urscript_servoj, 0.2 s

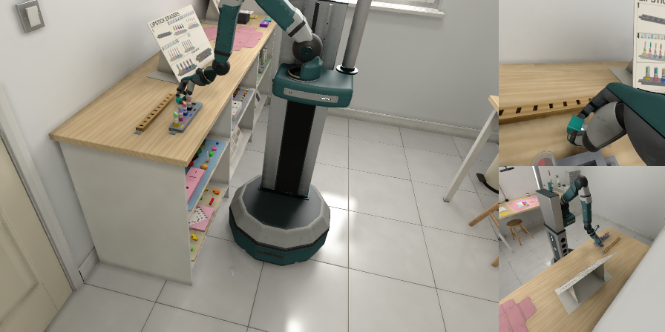R joints 86 41 132 -42 50, 129 -501 829, 49 -33 -81, -56 -83 0, 10, tips 15 29 124, 16 64 125, 6 44 69. Torso joints 619. Base. Camera 1364 65 1526, -77 -15 -62, -24 97 6
servoj([1.5047, 0.7086, 2.2981, -0.7289, 0.8766])
rq_move(230)
set_thumb([0.015, 0.029, 0.124])
set_index([0.016, 0.064, 0.125])
set_middle([0.006, 0.044, 0.069])
set_torso([0.619])
set_base([0.000, 0.000, 0.0000])

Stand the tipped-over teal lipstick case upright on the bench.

servoj([1.5049, 0.6260, 2.3226, -0.6703, 0.8763])
rq_move(255)
set_thumb([0.016, 0.042, 0.121])
set_index([0.017, 0.051, 0.122])
set_middle([0.006, 0.044, 0.066])
